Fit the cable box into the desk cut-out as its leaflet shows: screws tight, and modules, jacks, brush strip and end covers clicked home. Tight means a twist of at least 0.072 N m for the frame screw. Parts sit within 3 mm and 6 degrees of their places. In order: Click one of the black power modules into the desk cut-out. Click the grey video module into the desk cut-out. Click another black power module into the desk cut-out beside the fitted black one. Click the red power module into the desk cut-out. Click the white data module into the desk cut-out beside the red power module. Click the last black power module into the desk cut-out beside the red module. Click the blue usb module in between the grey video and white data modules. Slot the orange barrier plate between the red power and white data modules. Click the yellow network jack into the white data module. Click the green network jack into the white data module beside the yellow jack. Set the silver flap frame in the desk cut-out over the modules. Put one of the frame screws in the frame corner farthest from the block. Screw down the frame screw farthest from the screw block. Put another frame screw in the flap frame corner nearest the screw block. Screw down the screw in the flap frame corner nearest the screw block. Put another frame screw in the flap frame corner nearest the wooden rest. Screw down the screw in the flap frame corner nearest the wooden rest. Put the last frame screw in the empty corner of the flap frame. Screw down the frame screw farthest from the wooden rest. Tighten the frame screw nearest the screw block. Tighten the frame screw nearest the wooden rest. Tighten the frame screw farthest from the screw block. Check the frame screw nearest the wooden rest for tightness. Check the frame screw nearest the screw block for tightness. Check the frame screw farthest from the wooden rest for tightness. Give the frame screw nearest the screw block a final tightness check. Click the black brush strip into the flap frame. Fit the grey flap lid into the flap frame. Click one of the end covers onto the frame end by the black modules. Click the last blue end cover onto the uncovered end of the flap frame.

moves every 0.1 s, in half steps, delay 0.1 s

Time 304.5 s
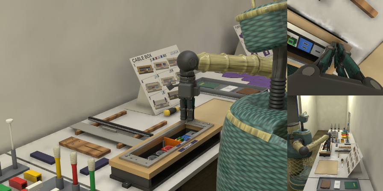C518 R540655654500600500559500581007e653619691

R507500503502606499500e513480494
R507500500502606499500
R508500497502604499500e510480494
R508500497500602500500e513486494
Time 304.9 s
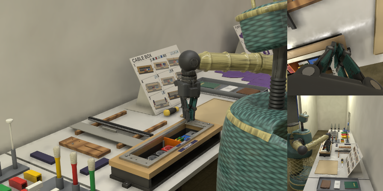C518 R542655655500600500599500513007e656614689

R507500496499602498500e511486495
R506500494499602498500e508482495
R505500492500602500500e507480493
R504500491502602499500e506480494
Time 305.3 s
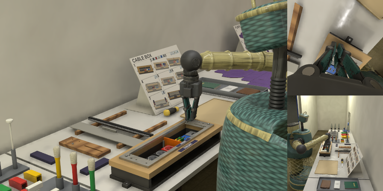C518 R544655654500600500580500440007e659611688

R502500489500600500500e505480492
R501500490500602500500e506482494
R498500489500602500500
R496500490500602500500
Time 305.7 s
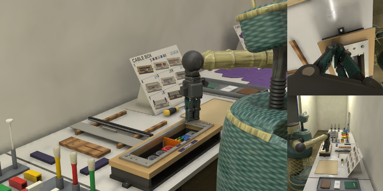C518 R545655653500600500516500401007e660606687

R495500489500600500500e498478494
R494500490501600502500e498480494
R492500491503602501500e496474493
R490500492502602499500e491474494
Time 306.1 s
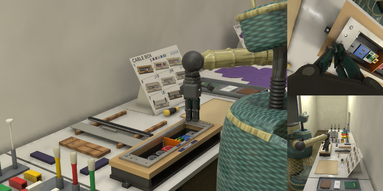C518 R545655651500600500443500418007e659601685

R490500495500600500500e493474493
R488500496501600502500e492472491
R489500498503602501500e492472491
R488500500502602499500e492472491
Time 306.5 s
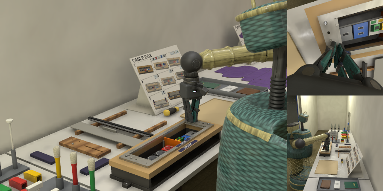C518 R543655649500600500402500480007e658595683

R489500502502602499500e492472491
R490500504502604499500e494470490
R492500503502584499500e495476492
R497500502502542499500
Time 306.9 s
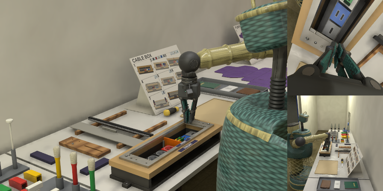C518 R541655650500600500416500554007e657589681

R498500501500512500500
hold
hold
R500500500500498500511
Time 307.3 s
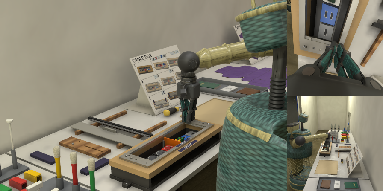C518 R541655650500600500423500563007e657589681

R500498500
hold
hold
hold
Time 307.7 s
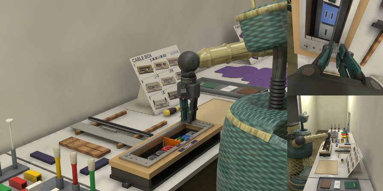C518 R541655650500600500422500563019e657589681

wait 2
R494478499500496500500
R487458499500490500500
R468460494500474500500
R447474491500454500500
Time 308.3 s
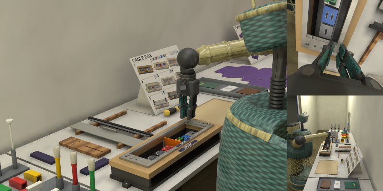C518 R539649650500600500418500558019e653586680

R426494492500436500500e421502514
R414508491500422500500e406514519
R407514488500416500500e401516515
R407512488499416503500e403522511
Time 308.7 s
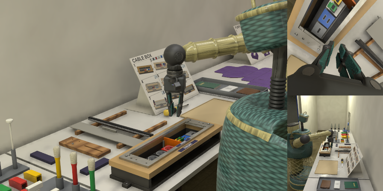C518 R522648648501600500400501509019e633587683

R407512488499416503500e404526509
R405514489499416503500e403526504
R405514489500416500500e404528501
R407512488501416502500e406528498
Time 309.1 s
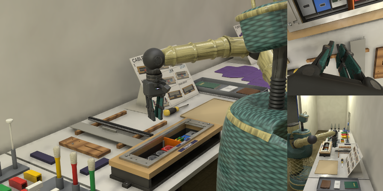C518 R501651645501600500415500447019e612593684

R407512488499416503500e409530494
R407512488498416501500e411532490
R406512490501416502500e410530486
R405512489501416502500e413530482
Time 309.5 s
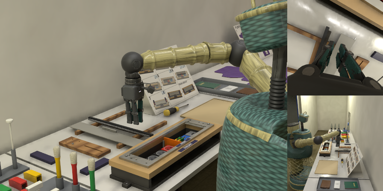C518 R483653642501600500457500410019e596598683

R407512488499416503500
R407514488499414503500
R407512488501416502500
R405512489501416502500
